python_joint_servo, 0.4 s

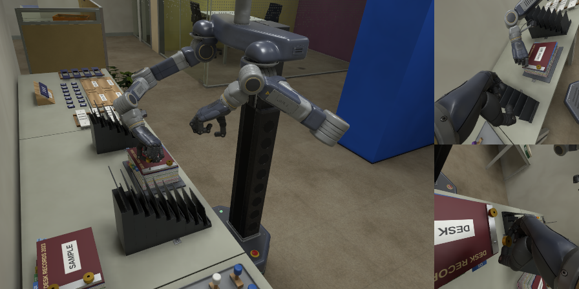R joints 13 62 -80 72 96 -67 -93, 447 90 129, 24 24 -94, -70 71 0, 11, tips 17 28 107, 18 64 108, 6 44 66, -10 41 59, -22 41 54. L joints 105 75 -64 128 103 -83 -13, 312 293 316, 0 -1 -100, -81 59 0, 23, tips 17 -20 106, 17 -73 108, 6 -43 74, -10 -40 66, -21 -39 60. Torso joints 625. Base. Camera 745 1070 795, -45 -74 -49, -87 48 6
right.servo_j([0.231, 1.083, -1.400, 1.249, 1.678, -1.173, -1.623])
right.gripper.move(0.011)
right.move_thumb(0.017, 0.028, 0.107)
right.move_index(0.018, 0.064, 0.108)
right.move_middle(0.006, 0.044, 0.066)
right.move_ring(-0.010, 0.041, 0.059)
right.move_little(-0.022, 0.041, 0.054)
left.servo_j([1.832, 1.302, -1.124, 2.239, 1.790, -1.452, -0.230])
left.gripper.move(0.023)
left.move_thumb(0.017, -0.020, 0.106)
left.move_index(0.017, -0.073, 0.108)
left.move_middle(0.006, -0.043, 0.074)
left.move_ring(-0.010, -0.040, 0.066)
left.move_little(-0.021, -0.039, 0.060)
torso.move(0.625)
base.move(0.000, 0.000, 0.000)

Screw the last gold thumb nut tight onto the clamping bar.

right.servo_j([0.228, 1.075, -1.400, 1.238, 1.675, -1.169, -1.633])
right.gripper.move(0.008)
right.move_thumb(0.017, 0.030, 0.106)
right.move_index(0.019, 0.060, 0.106)
left.servo_j([1.831, 1.306, -1.119, 2.239, 1.794, -1.453, -0.228])
left.move_thumb(0.016, -0.021, 0.107)
left.move_middle(0.006, -0.044, 0.074)
